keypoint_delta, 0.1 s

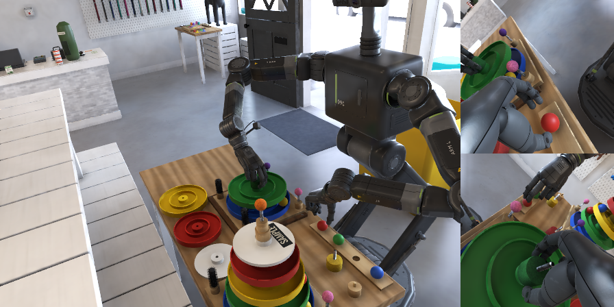R 22 728 1106, 0 100 1, 57 1 -82, 48, tips 15 15 124, 24 78 125, 6 78 125, -10 40 66, -22 39 59. L 231 782 939, 0 100 0, 40 0 -92, 47, tips 15 -16 124, 24 -78 125, 6 -78 125, -10 -40 66, -21 -39 59. Base. Camera 845, -5 48 88, 99 10 0

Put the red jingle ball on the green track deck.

R501500500480501472516501527t500500500i500500500r500500500l500500500 L500500500502501496499500504t500500500i500500500m500500500r500500500l500500500 B500500500
